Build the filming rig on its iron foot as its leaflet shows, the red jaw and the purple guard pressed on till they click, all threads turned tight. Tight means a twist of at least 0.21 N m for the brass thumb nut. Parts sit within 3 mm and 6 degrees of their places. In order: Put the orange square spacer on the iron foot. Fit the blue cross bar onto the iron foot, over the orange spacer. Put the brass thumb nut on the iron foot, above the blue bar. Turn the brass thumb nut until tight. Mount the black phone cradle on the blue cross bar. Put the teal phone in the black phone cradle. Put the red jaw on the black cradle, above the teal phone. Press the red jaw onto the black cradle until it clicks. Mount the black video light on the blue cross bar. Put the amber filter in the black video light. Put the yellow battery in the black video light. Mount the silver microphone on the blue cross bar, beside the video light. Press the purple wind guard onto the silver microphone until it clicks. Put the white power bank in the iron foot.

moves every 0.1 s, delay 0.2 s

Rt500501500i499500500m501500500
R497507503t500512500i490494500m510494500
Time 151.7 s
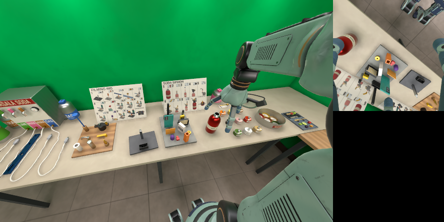C543 R565588343500600501406500465142t500418647i571541647m429541647e545508260 E480543

R491518507500499500500
R487526511500498500500t500510499i491495499m509495499
R486527512500498500500t500507499i491495499m509495499
R487528512500498500500t500506500i490495500m510495500
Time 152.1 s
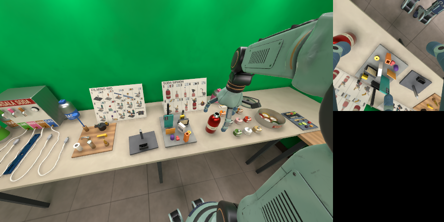C543 R562595345500600501407500464123t500430647i560535647m440535647e546508263 E480543

R487528511500498500500t500505500i490494500m510494500
R486528511500498500500t500506500i489494500m511494500
R486528511500498500500t500507500i490494500m510494500
R486528512500498500500t500508500i490494500m510494500
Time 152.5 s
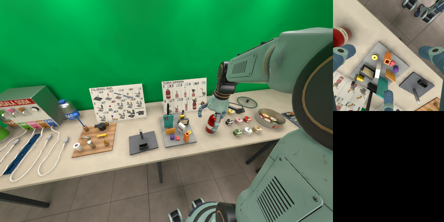C543 R556607350500600500408500461100t500438646i548528647m452528647e547510272 E480543

R486528512501498501500t500509500i490494500m510494500
R486528512501498501500t500509500i490494500m510494500
R487528511500498500500t500509500i490494500m510494500
R486528511500498500500t500511500i495497500m505497500
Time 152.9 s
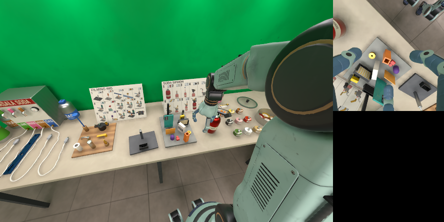C543 R550620356500600500409500459074t500449646i536521647m464521647e547512281 E480543

R486528512500498500500t500512500i496497500m504497500
R486528512500498500500t500512500i496498500m504498500
R487528511501498500500t500504499i493496498m507496498
R487528511501498500500t500517495i475486490m525486490
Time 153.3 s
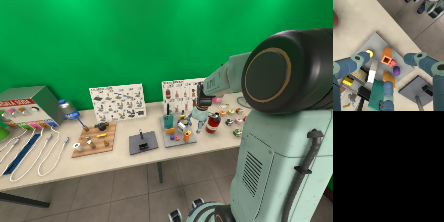C543 R543632361500600499410500456054t500463647i530517647m470517647e545517292 E480543

R487528511500498500500t500506499i493496498m507496498
R486527511500498501500t500518495i483490492m517490492
R487525511500498501500t500495503i513508505m487508505
R491518508t500493503
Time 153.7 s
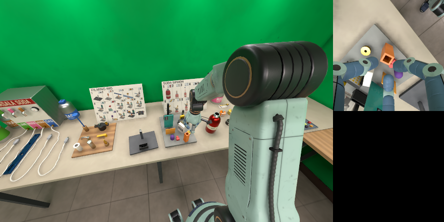C543 R537645366500600499412500453017t500478643i512507641m488507641e543523302 E480543

R496508503501499500500
hold
hold
Ri501500500m499500500
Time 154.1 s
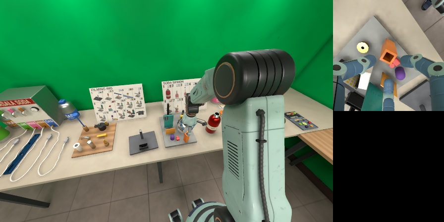C543 R535649368500600500412500452046t500469647i527516646m473516646e542526306 E480543

hold
hold
R501508500
R501520499
R500526499
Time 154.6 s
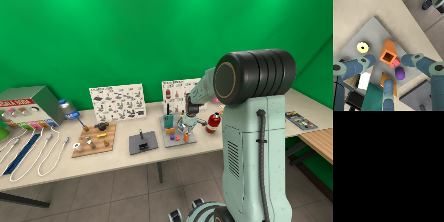C543 R535651368500600500412500452047t500468647i527516646m473516646e542526307 E480543

R500526500
R500519499
hold
hold
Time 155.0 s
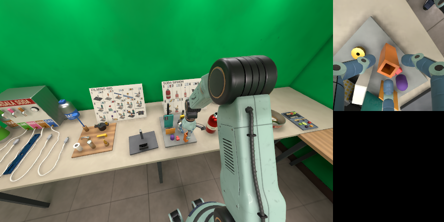C543 R535660367500600500412500452047t500468647i527516646m473516646e541531312 E480543

Rt500502500i499500500m501500500
Rt500505500i496498500m504498500
Rt500505500
Rt500505500i496497500m504498500
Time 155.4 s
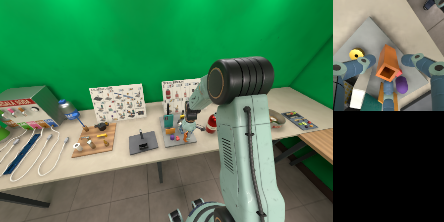C543 R535660367500600500412500452044t500470647i526515646m474515646e541531313 E480543

Rt500505500i496497500m504498500
Rt500505500i496498500m504498500
Rt500505500i496498500m504497500
Rt500505500i496498500m504497500
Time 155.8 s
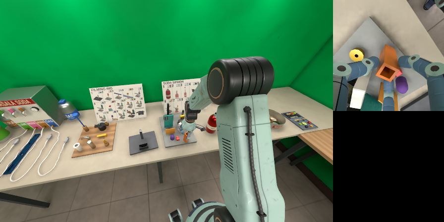C543 R535660367500600500412500452032t500477647i521512647m478513647e541531313 E480543

Rt500501500i499500500m500499500
Rt500506497i492495496m508496496
Rt500512494i484491492m516491492
Rt500516492i480488489m521489489
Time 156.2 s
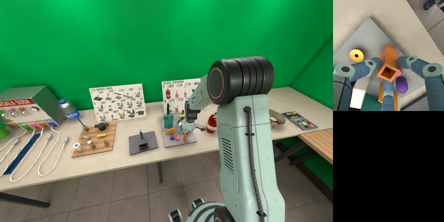C543 R535660367500600500412500452028t500480647i520512647m480511647e541531313 E480543

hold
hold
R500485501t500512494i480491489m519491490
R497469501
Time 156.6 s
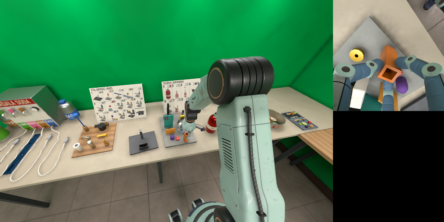C543 R535660367500600500412500452024t500482645i519509646m482510646e541531313 E480543

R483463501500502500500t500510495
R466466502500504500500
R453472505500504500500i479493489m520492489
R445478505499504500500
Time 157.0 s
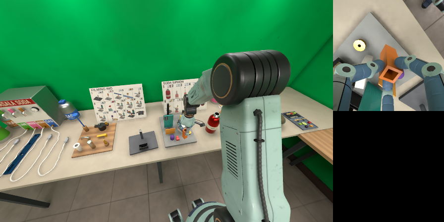C543 R528646368500600501411500454022t500484644i519509645m481509646e539525305 E480543

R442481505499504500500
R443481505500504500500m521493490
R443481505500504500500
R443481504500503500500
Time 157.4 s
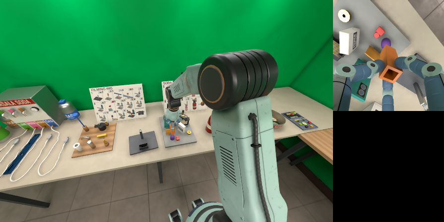C543 R504637369500600500408500460022t500484644i519509645m482509645e531526303 E480543

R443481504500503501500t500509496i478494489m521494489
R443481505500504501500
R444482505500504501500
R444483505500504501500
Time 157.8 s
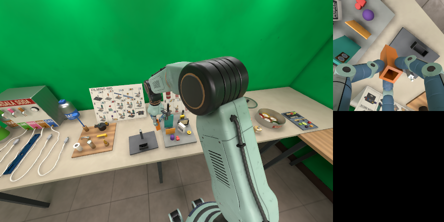C543 R479629371501600500406500465022t500485644i519509645m482510646e521530305 E480543

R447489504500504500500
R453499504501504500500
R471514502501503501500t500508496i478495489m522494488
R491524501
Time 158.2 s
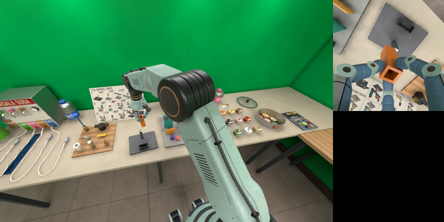C543 R454625373501600500404501471022t500485644i518509645m482510646e509539308 E480543

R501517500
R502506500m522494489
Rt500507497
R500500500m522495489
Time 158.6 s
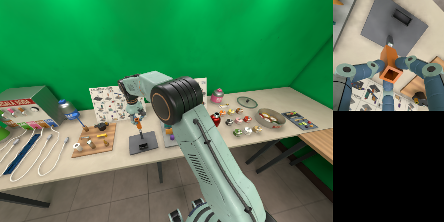C543 R454631373500600500404500472022t500485644i518510645m481510645e507542310 E480543

hold
Ri478495489
R501501500t500506497
R503507497499501502500
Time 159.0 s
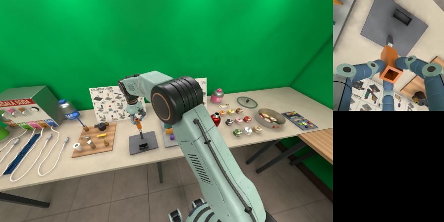C543 R454631373500600500404500472022t500485644i519510646m482510645e507542310 E480543

R504512495498501505500
R503514497i477495489
R501512499
R500510500t500505498
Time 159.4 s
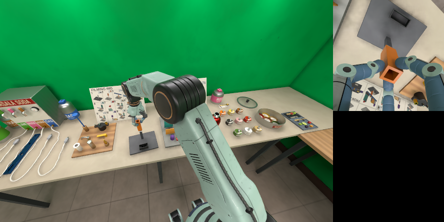C543 R455636371495600499404495472022t500485644i518510646m482510645e509541310 E480543

R500507500m523495489
R500504500i477496489
hold
hold
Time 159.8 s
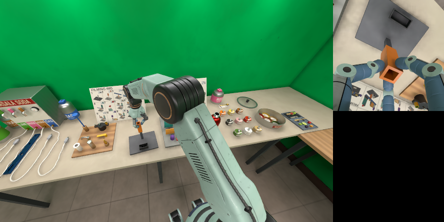C543 R455638371495600498404495472022t500485645i518510646m482510645e508542311 E480543

hold
R501510500t500504498m523496489
R501520500500500501500
R500525500
R500525500i476496488
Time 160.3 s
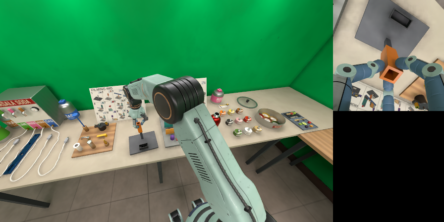C543 R455643371495600498404495472022t500485645i518510646m482511645e508544312 E480543

R501525500499500501500
R501524500
R501524500t500503499
R501522500
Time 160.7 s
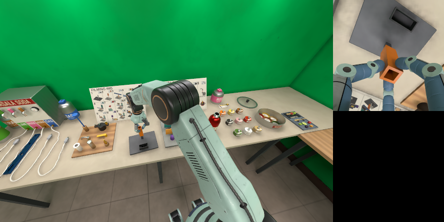C543 R455652371494600498404494473022t500485645i518510646m482511645e506548315 E480543

R500516500
R500510500
hold
hold
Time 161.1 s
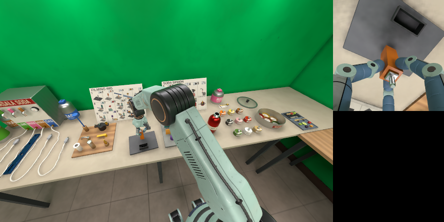C543 R455661372494600498404493473022t500484645i518510646m482511645e505552317 E480543

hold
Rt500503499i482497492m518497492
Rt500501500i494499498m506499498
Rt500499500i501500500m499500500
Rt500497500i502501500m498501500
R500501500t500495500i504502500m496502500
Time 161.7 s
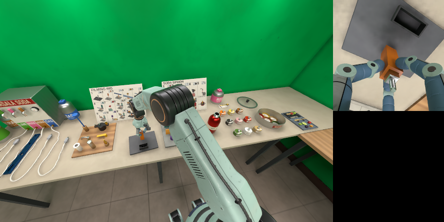C543 R455661372494600498404493473024t500484645i519511646m481511646e505552317 E480543

Rt500491501i505504500m495504500
Rt500492501
Ri501501501m499501501
Rt500497501
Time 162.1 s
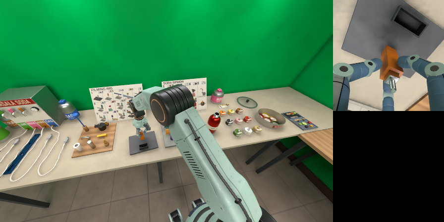C543 R455661372494600498404493473036t500477646i524513646m476514646e505552317 E480543

hold
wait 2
E502500
E519501
E548503
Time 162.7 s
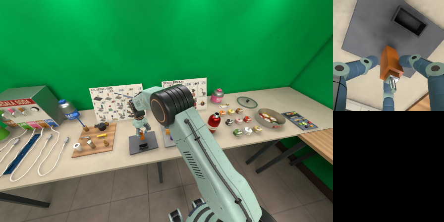C543 R456661372494600498404493473039t500473647i524514647m476514647e505552317 E480543

E581506
E605508
E611508
E596507
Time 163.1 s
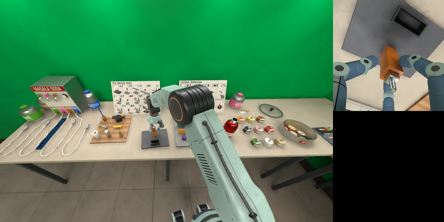C544 R504661379493600500400493506039t500473647i524514647m476514647e533551311 E500545

E565504
hold
hold
hold
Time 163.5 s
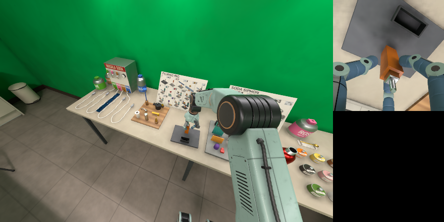C546 R545660373494600502406493534039t500473647i524514647m476514647e553551300 E516546

hold
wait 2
R500485500
R499470499500501500500
R497460492500508500500
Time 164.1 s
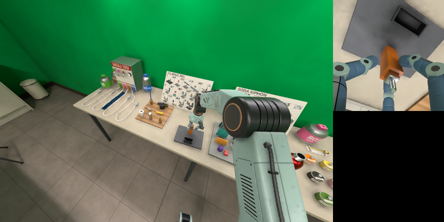C546 R546658373494600502406493535039t500473647i524514647m476514647e554550298 E516546

R494458482500515500500t500495500i505503500m496503500
R489463468500518500500t500487500i511506500m489506500
R485472456500519500500
R484477452500518500500
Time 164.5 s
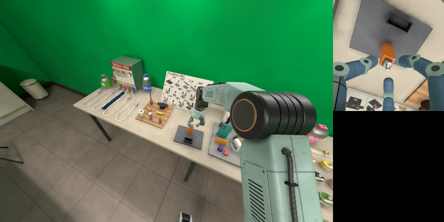C546 R543641365494600503414493551049t500467647i528516647m472516647e553536288 E516546

R485479454499517500500
R487483463499514500500
R490488472499511500500
R494494485499506500500
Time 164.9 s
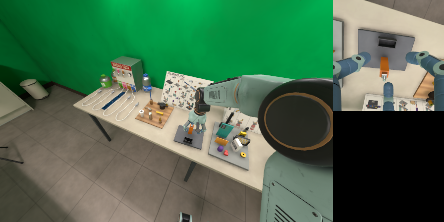C546 R538633347495600505428493569064t500460647i535519647m465520647e551522271 E516546

R498498495
hold
hold
hold
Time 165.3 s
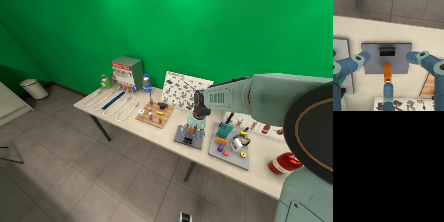C546 R536631342495600505434493575064t500460647i535520647m465520647e551520268 E516546

hold
B500501500
B501503500
B501505499
B502507499
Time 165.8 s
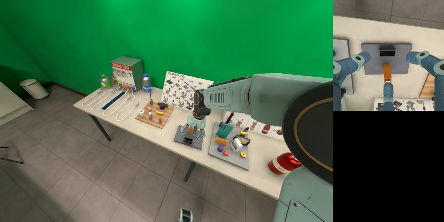C546 R535631342495600505434493575064t500460647i535520647m465520647e550520268 E516546

B502509499
B502511498
B503514498
B504516498
